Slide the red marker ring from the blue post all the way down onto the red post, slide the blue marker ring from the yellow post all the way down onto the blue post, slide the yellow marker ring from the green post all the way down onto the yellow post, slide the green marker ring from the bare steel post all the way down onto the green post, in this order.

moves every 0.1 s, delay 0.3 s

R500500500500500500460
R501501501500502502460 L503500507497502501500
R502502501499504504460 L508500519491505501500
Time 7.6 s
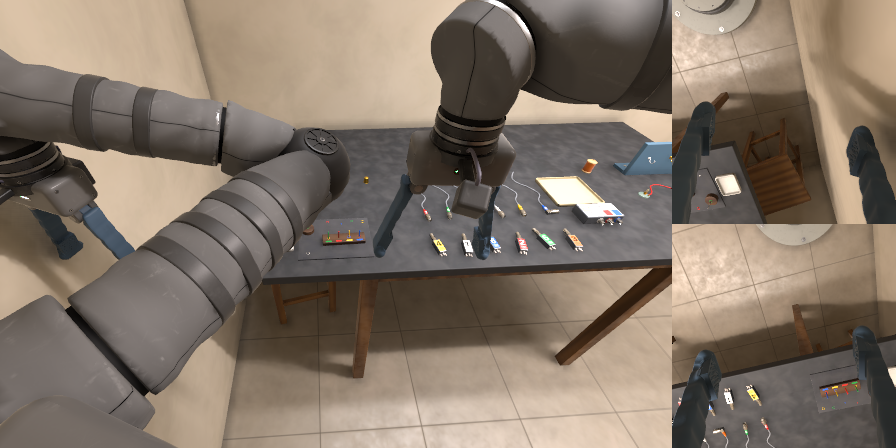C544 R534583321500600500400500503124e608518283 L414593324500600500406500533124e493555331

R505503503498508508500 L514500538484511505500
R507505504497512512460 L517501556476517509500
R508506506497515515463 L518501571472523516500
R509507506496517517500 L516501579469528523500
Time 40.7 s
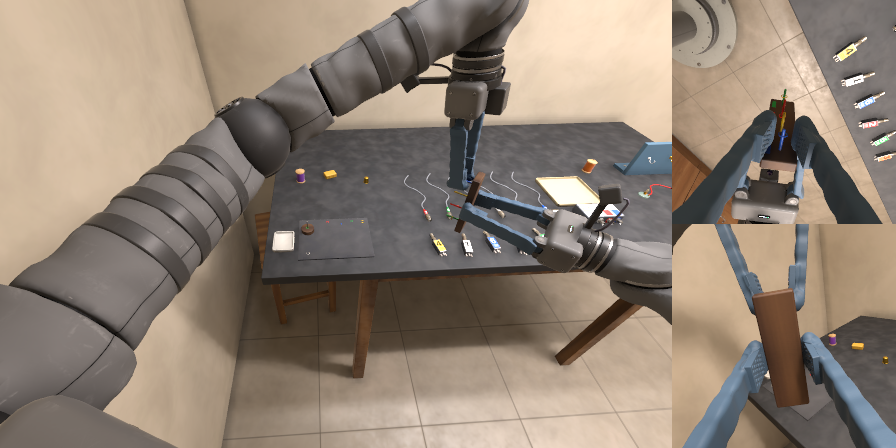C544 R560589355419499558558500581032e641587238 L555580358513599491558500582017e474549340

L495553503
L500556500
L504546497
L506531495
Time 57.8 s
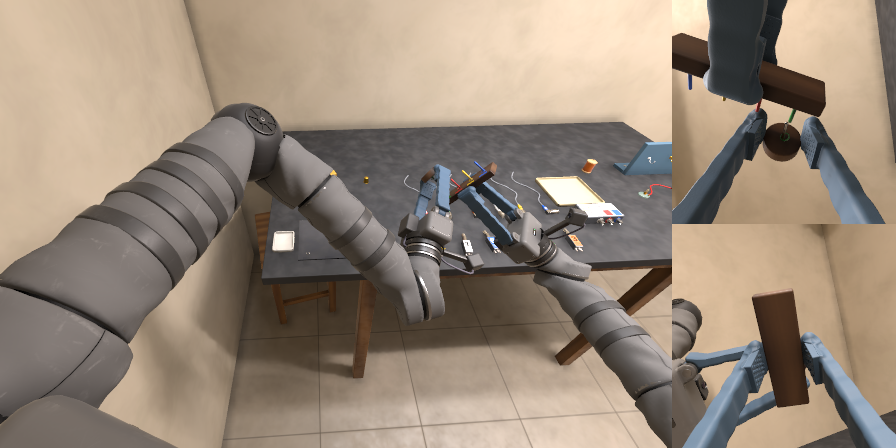C544 R564589369426446540547501588032e613611260 L552591379530477593463587533033e471553341

hold
hold
L490499504499499498500
L479498509499498493500
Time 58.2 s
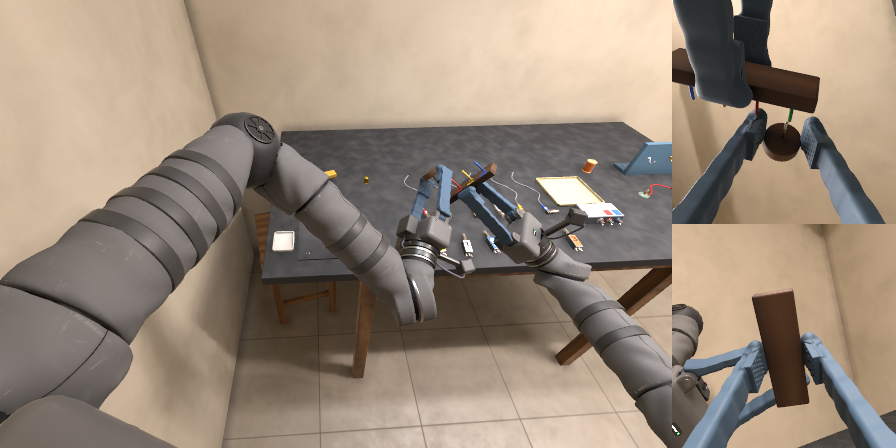C544 R564589369426446540547501588032e613611260 L552591379532473591458582539033e471554341

L464501516498495482500
L454505521498491472500
L450511522498488464500
L450515521498487461500
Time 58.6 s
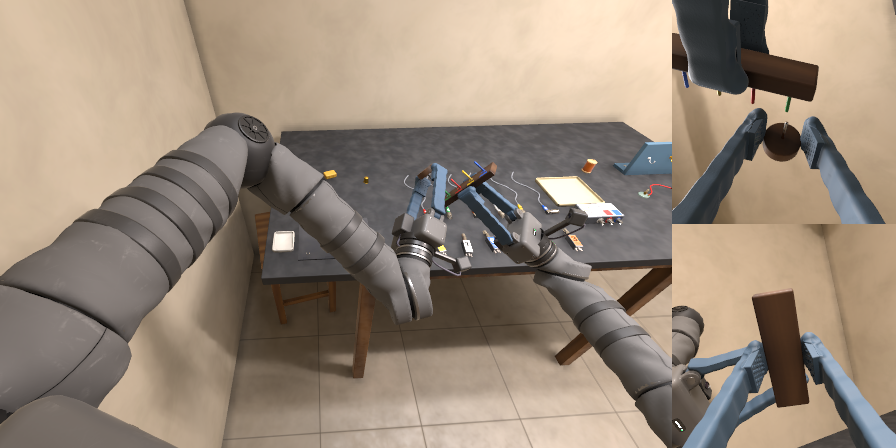C544 R564589369426446540547501588032e613611260 L548590380530473592461584537033e468555342

L452519519498487460500
L454521517498487459500
L457524516498487459500
L458525515497486460500
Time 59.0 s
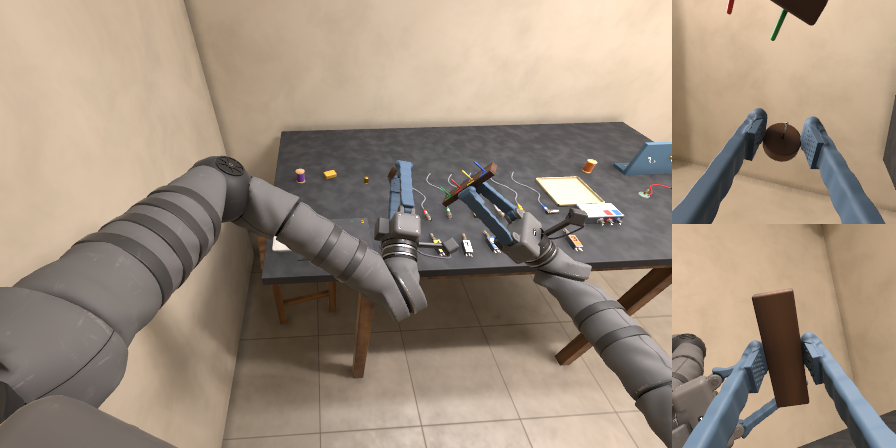C544 R564589369426446540547501588032e613611260 L531594388504470595496595531033e456577341

L460526514497486460500e496545479
L461528514497487460500
L462529513497487460500
L463531513497487460500
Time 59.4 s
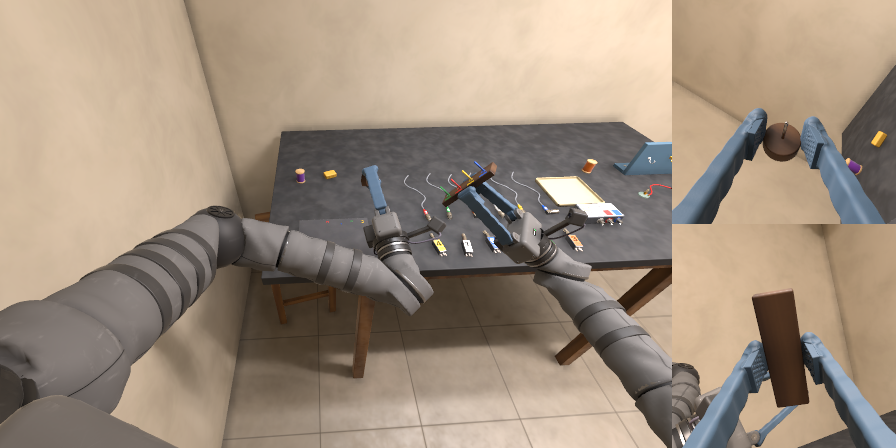C544 R564589369426446540547501588032e613611260 L519601392480476595530591530033e453591336

L463532513497487460500
L464534513497487460500
L464536513497487460500
L464539512497487459500
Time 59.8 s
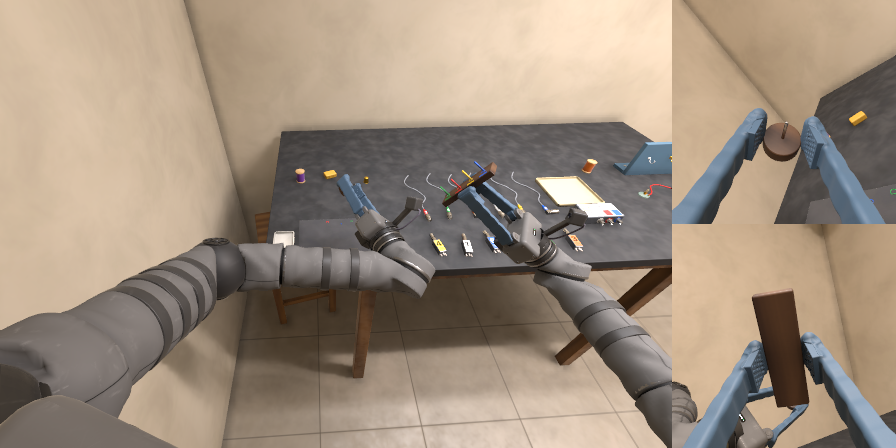C544 R564589369426446540547501588032e613611260 L506611397457496590566567534033e451605328

L464543512497487459500e483513490
L464548513497487460500
L464556513497488463500
L465562513497490467500
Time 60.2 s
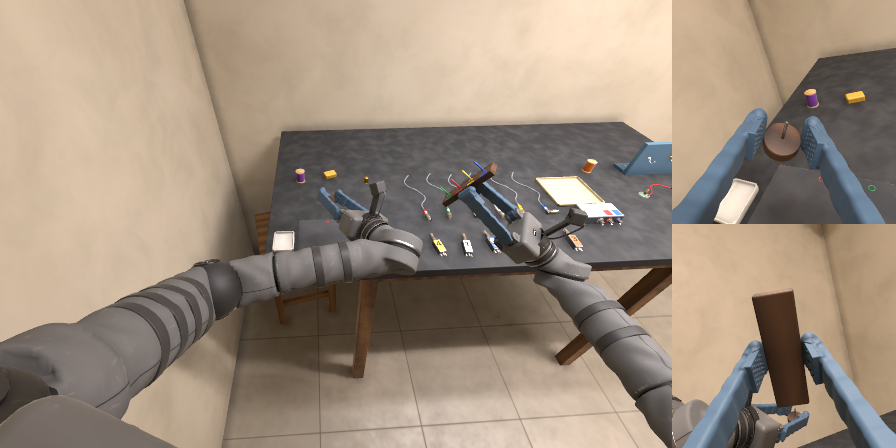C544 R564589369426446540547501588032e613611260 L494624402448521583583534544033e448612324

L472560510498493477500
L481550507
L491536503499499495500
L496523501499500498510
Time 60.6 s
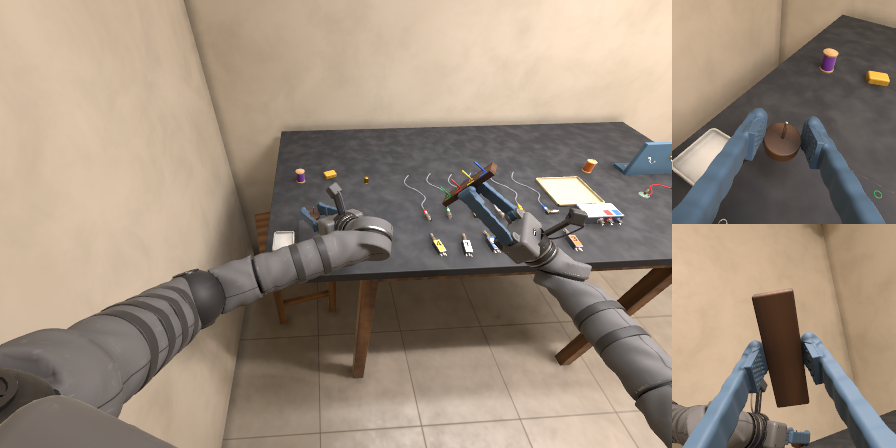C544 R564589369426446540547501588032e613611260 L484640405450541576585506553033e442614322

L499512500499500499508
hold
hold
hold
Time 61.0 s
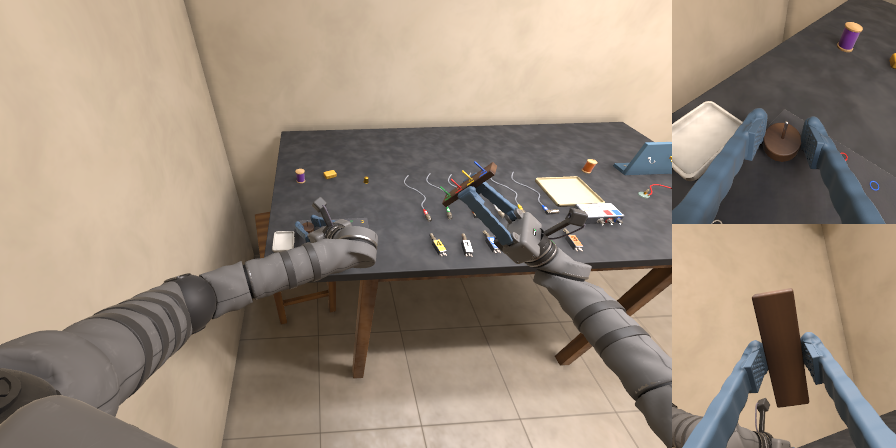C544 R564589369426446540547501588032e613611260 L480651407451545575584500555033e438615320

L500500500
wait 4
L500490500
L500479500
L500464500e495493505
L501454500500501499540
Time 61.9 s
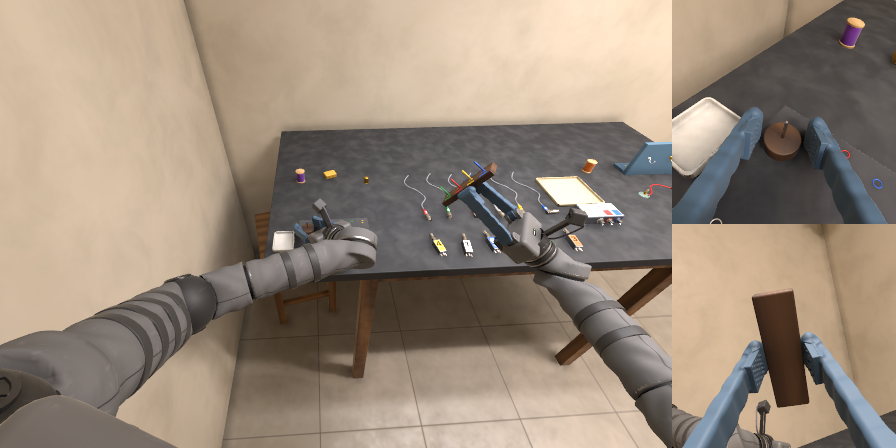C544 R564589369426446540547501588032e613611260 L480652407452546575584500555041e438615320

L506450499500507493540
L513451497499513486540
L525450492499519480540
L537447486498522477540
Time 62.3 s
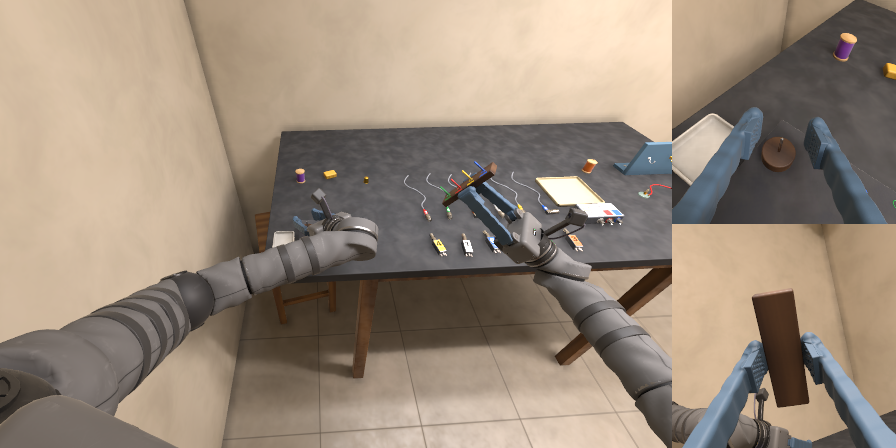C544 R564589369426446540547501588032e613611260 L481641406453546575584499554043e436613322

L548445481498523477540
L554445478498522478540
L558448477499520480540e499486510
L560450476499519480524
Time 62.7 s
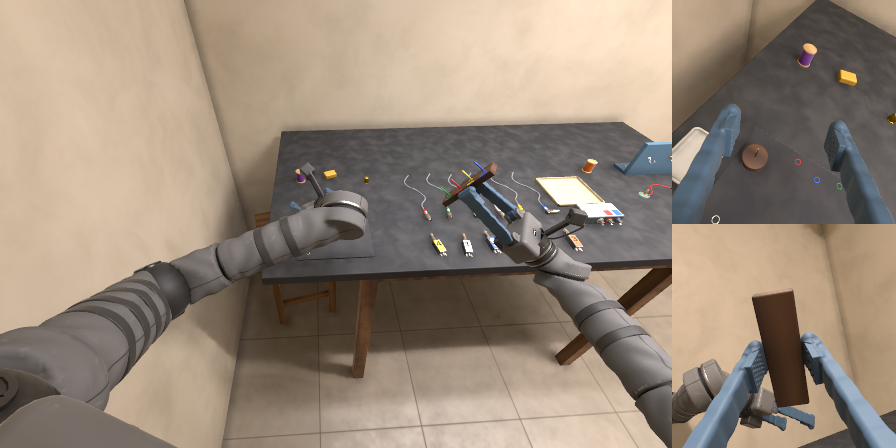C544 R564589369426446540547501588032e613611260 L489625404479555581591481536081e425608324

L562452475499518481500
L563454474498519481500
L564456473498519481500
L564457472498519480500
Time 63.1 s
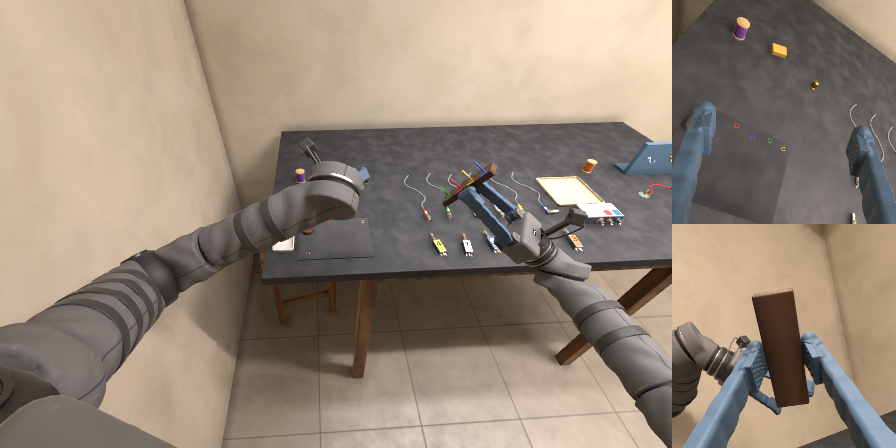C544 R564589369426446540547501588032e613611260 L507608396510557582590461516124e426604327

L566460471498520479500
L567462470499521478500
L566468470498524475500
L562474471498525474500e504513492
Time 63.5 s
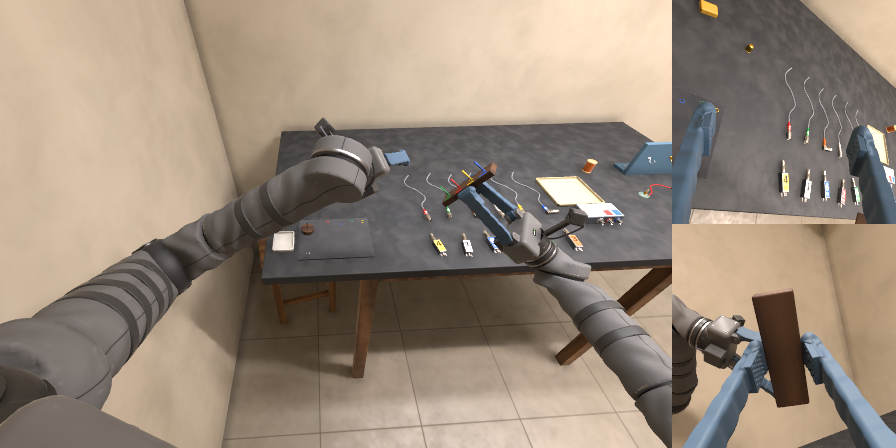C544 R564589369426446540547501588032e613611260 L528594388538554575582442500124e432601330

L549484477499523476500
L534492484499518480500
L518497491500512487500
hold
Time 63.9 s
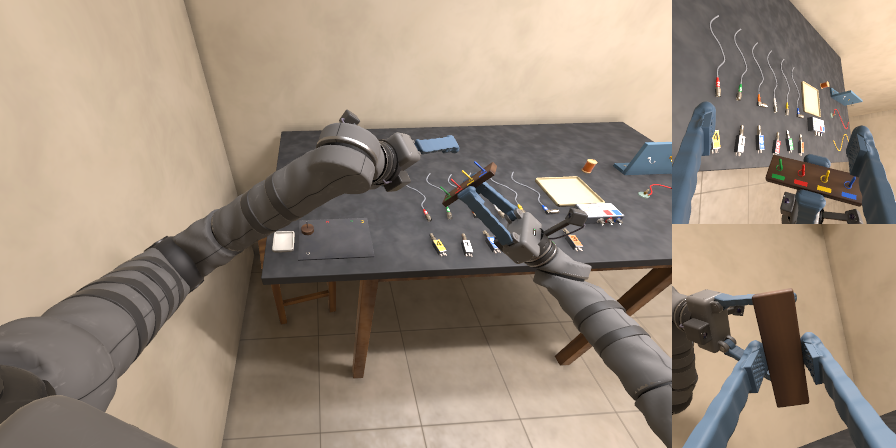C544 R564589369426446540547501588032e613611260 L546585379565543563565425485124e435602330

hold
L500501500
hold
hold
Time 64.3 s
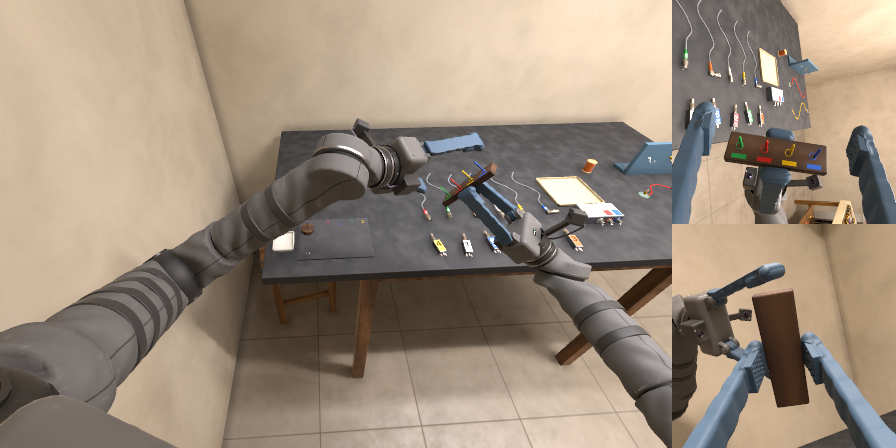C544 R564589369426446540547501588032e613611260 L555582375581531551548415476124e433606327

hold
L507505496
L514510493499501499500
L520514490
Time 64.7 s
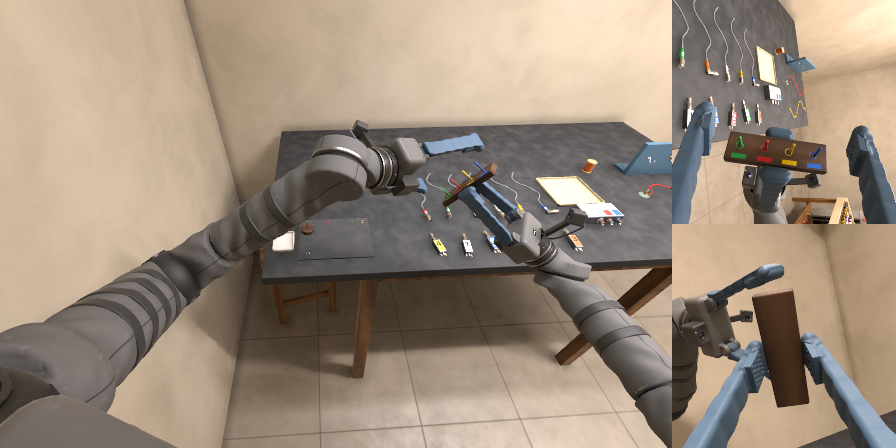C544 R564589369426446540547501588032e613611260 L555583375581531550547415476124e433606326

L520514490
L517512490500500500500
L513509492
L508506495
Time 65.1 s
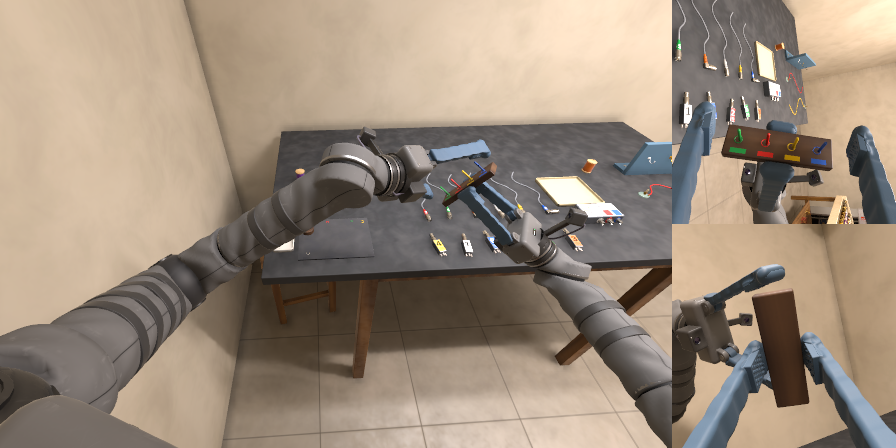C544 R564589369426446540547501588032e613611260 L560586372582530549546415476124e437609325

hold
hold
L501500500500500500476
hold
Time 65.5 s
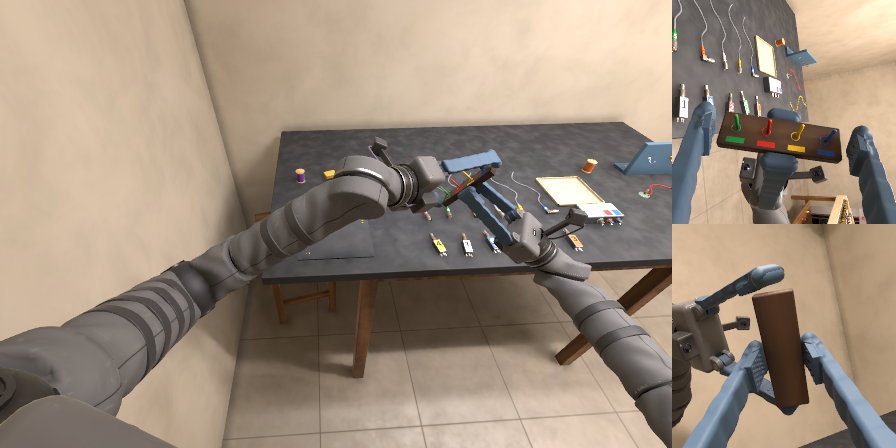C544 R564589369426446540547501588032e613611260 L563588370581531550547415476124e440611324

hold
hold
hold
hold
hold
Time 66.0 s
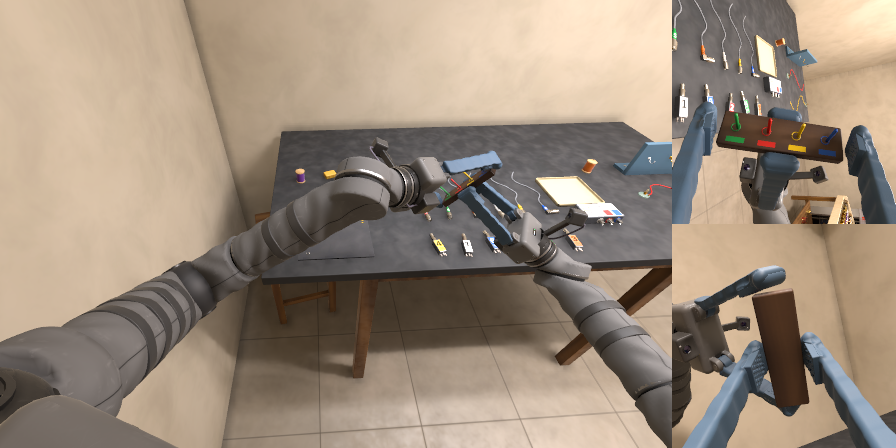C544 R564589369426446540547501588032e613611260 L564589370581531550547415476117e440611324

hold
R500500500500500500517
hold
hold
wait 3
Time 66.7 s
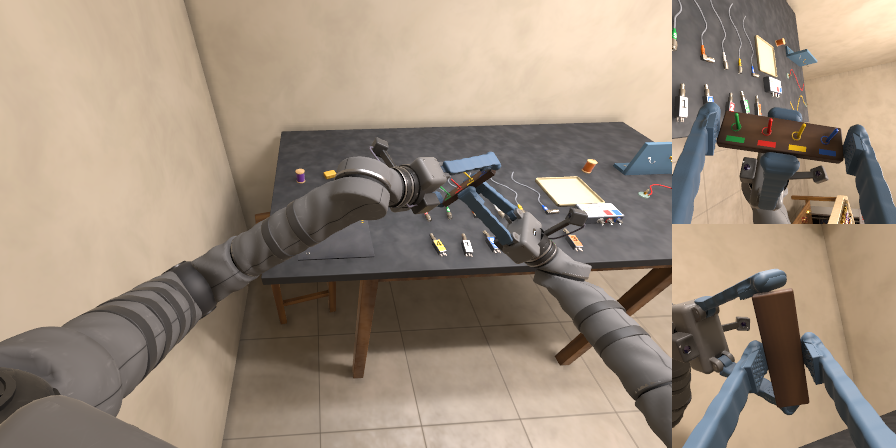C544 R564589369426446540547501588049e613611260 L564588370581531550547415476116e440611324

R502502499 L495499502
R506505497 L488498506500500501500
R512510494 L473500514501498505500
R519514490 L457508522503494513500e473486507
R521515489 L445518527504490520500e473484507
R519514490 L441528529505487526500
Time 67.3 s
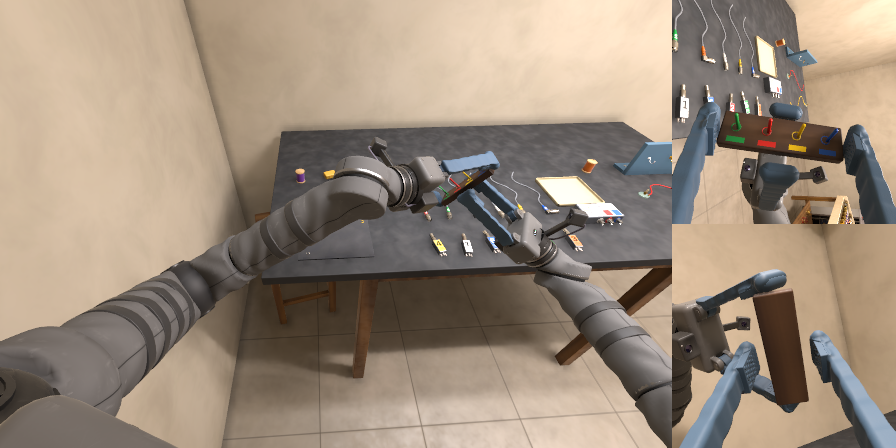C544 R565590368426446540547501588050e614611259 L562588371581531550547415476116e437609325

R513509493 L443535528506485529500
L446540526506484531500
L449545523506483531500
L451547522506483531500
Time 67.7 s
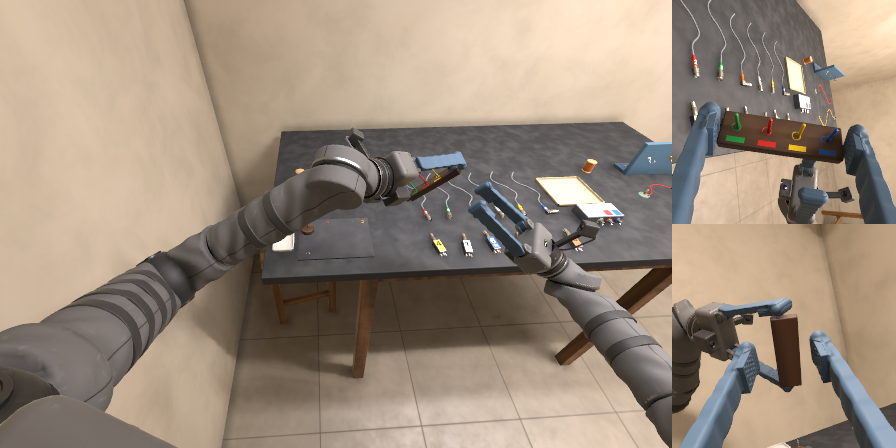C544 R571594365426446540547501588050e615611257 L545594380568544559566428478116e429605327

L453551521506483531500
R500500500 L454555521506484531500
L456559519506484530500
L458562518506486528500
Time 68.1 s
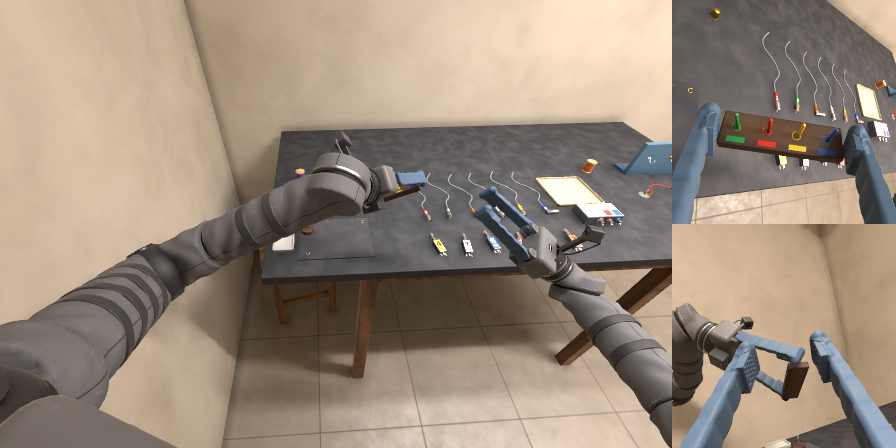C544 R572595364426446540547501588050e615611257 L529608387539557572589456488116e428604327

L463565515505488524500
L468568512504490518500
L476564509503494512500
L484555506
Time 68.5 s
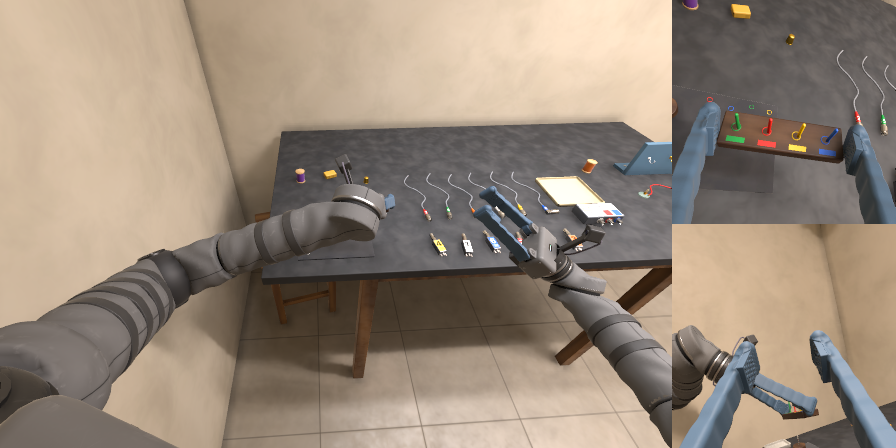C544 R572595364426446540547501588050e615611257 L516624393510560579599483500116e430607326

L491542503501499503500
L496528501
L499517500499500500510
L500508500
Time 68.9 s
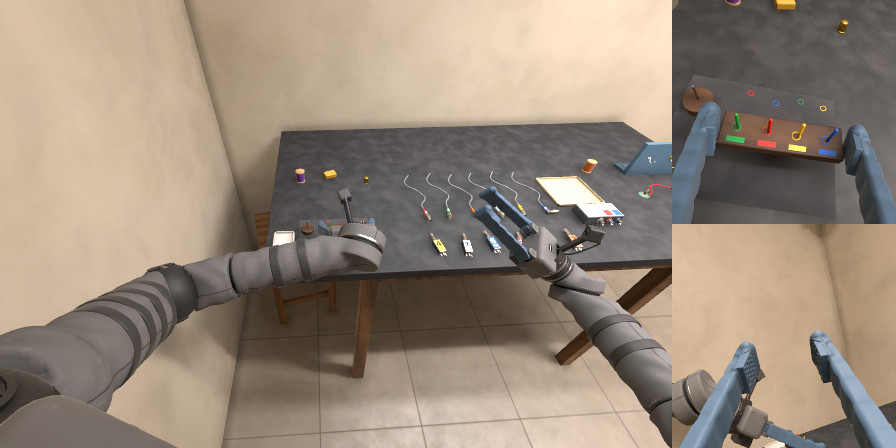C544 R572595364426446540547501588050e615611257 L507647397493557582600500509116e431612322

L500504500
L500501500500500500500
hold
L500500500
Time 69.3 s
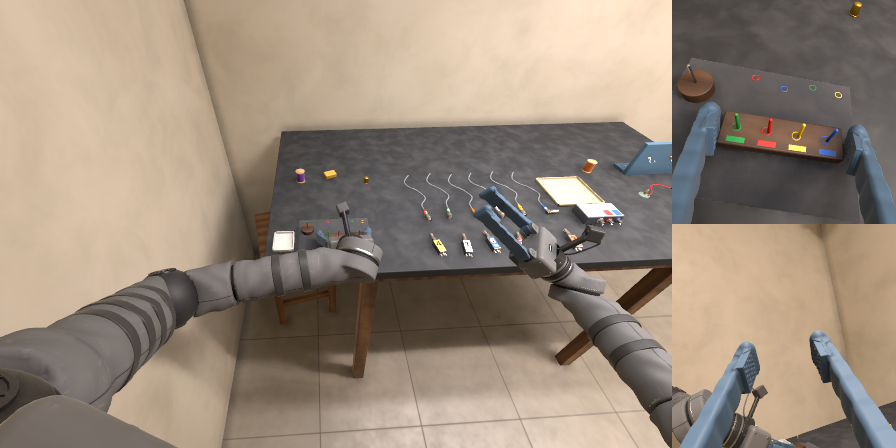C544 R572595364426446540547501588050e615611257 L507652397493557582600500509116e431612321

hold
hold
L500493500
L500483500
L500466500
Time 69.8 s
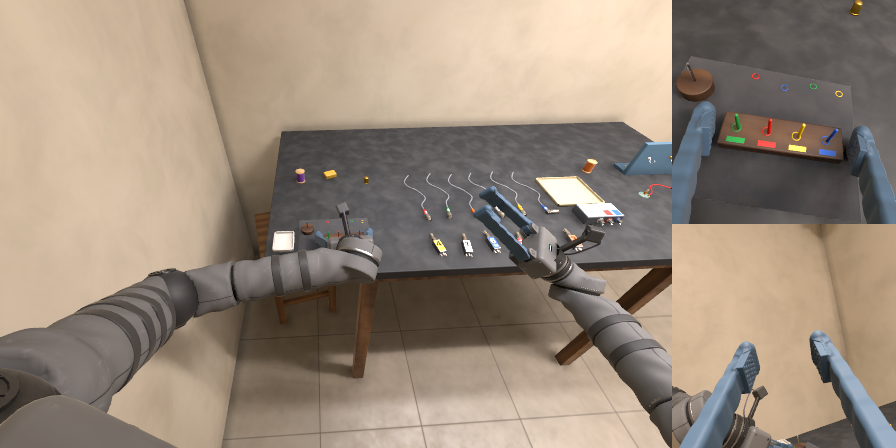C544 R572595364426446540547501588050e615611257 L507653397493557582600500509124e431612321

L500454500
L500451500
L500456500
L500471500
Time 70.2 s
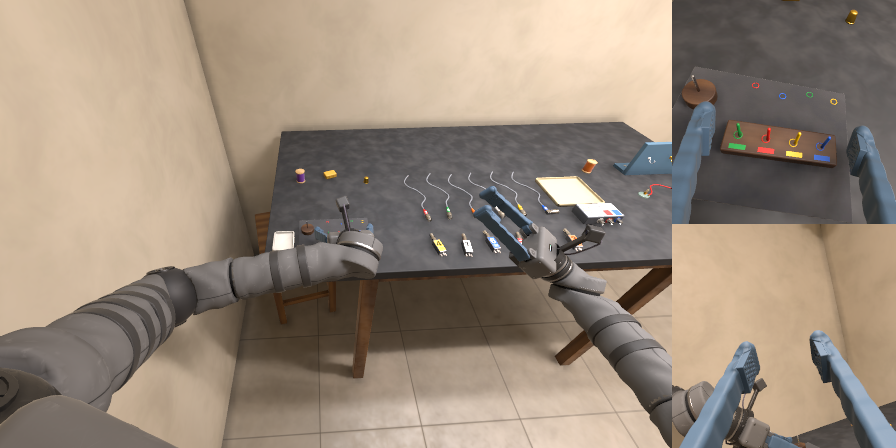C544 R572595364426446540547501588050e615611257 L507646397493557582600500509124e431612322

L500484500
hold
hold
hold
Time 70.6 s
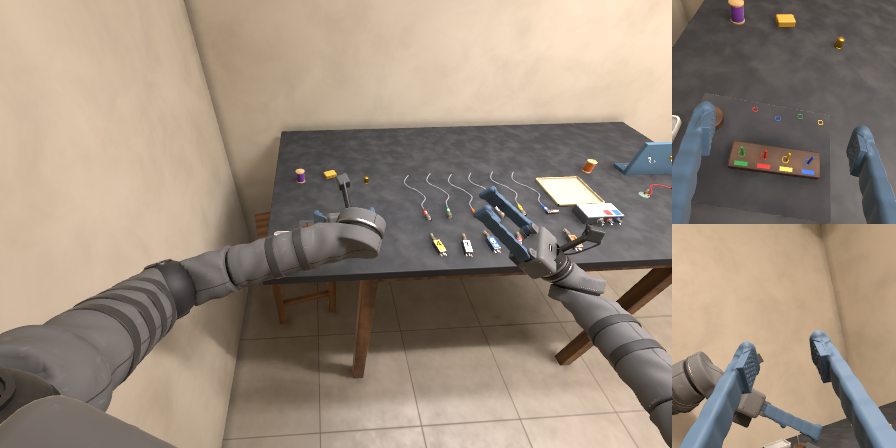C544 R572595364426446540547501588050e615611257 L507633397493557582600500508124e431609324

hold
hold
hold
hold
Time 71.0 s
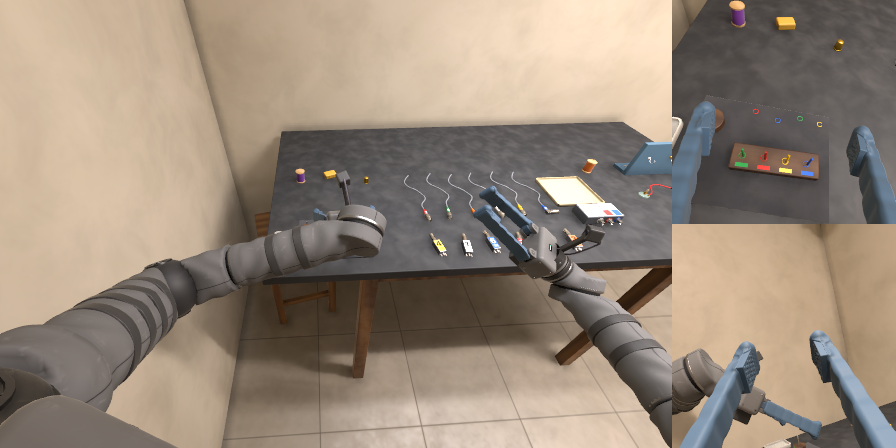C544 R572595364426446540547501588050e615611257 L507633397493557582600500509124e431609324

hold
hold
hold
hold
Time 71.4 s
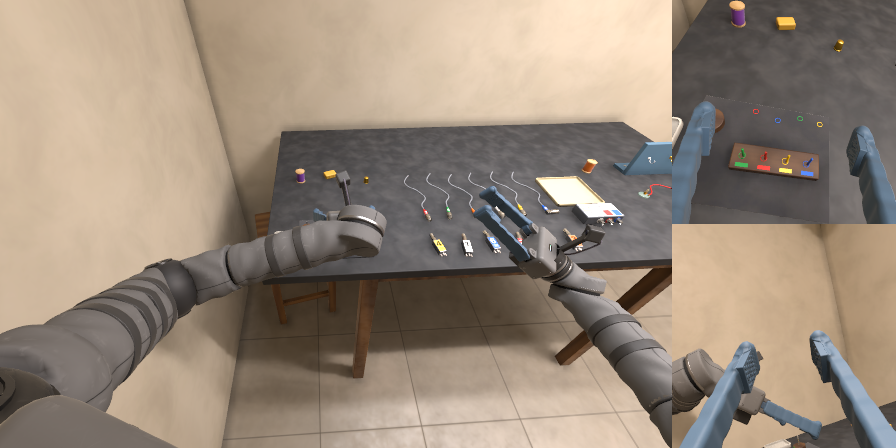C544 R572595364426446540547501588050e615611257 L507633397493557582600500509124e432609324

done
